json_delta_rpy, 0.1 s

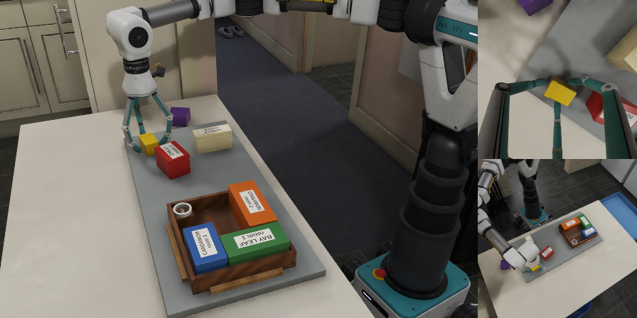R 656 -422 40, 0 0 -100, 2 100 0, 56, tips 0 -34 200, 30 17 199, -30 18 200. Base. Camera 920 570 645, -40 -73 -55, -88 48 -1

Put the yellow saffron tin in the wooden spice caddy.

{"arm": {"grip": 0.29, "thumb": {"thumb_x": 0.0, "thumb_y": 3.1, "thumb_z": 0.0}, "index": {"index_x": -2.0, "index_y": -1.0, "index_z": 0.0}, "middle": {"middle_x": 2.4, "middle_y": -1.5, "middle_z": 0.0}}}
